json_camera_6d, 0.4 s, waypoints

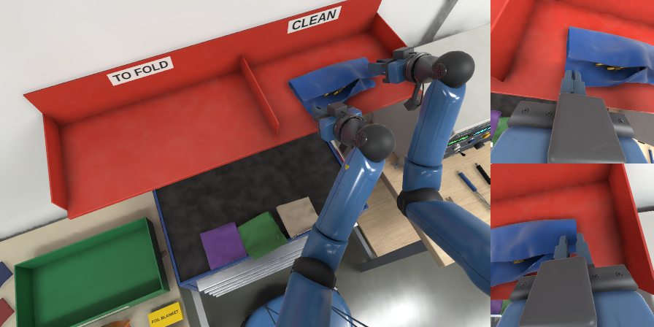R 364 -268 814, -31 -33 89, 91 -38 17, 18. L 191 -135 772, -28 -42 86, 93 -34 14, 4. Base. Camera 991, -2 -44 -90
{"right": {"position": [0.364, -0.268, 0.814], "rotation": [-0.283, -0.865, -0.414, 0.909, -0.380, 0.172], "gripper": 0.018}, "left": {"position": [0.191, -0.135, 0.772], "rotation": [-0.234, -0.841, -0.488, 0.930, -0.340, 0.140], "gripper": 0.004}, "base": [0.000, 0.000, 0.000]}

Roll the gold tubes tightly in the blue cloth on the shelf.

{"right": {"position": [0.367, -0.270, 0.820], "rotation": [-0.284, -0.863, -0.418, 0.909, -0.381, 0.170], "gripper": 0.018}, "left": {"position": [0.191, -0.134, 0.772], "rotation": [-0.234, -0.841, -0.488, 0.930, -0.340, 0.140], "gripper": 0.004}, "base": [0.000, 0.000, 0.000]}
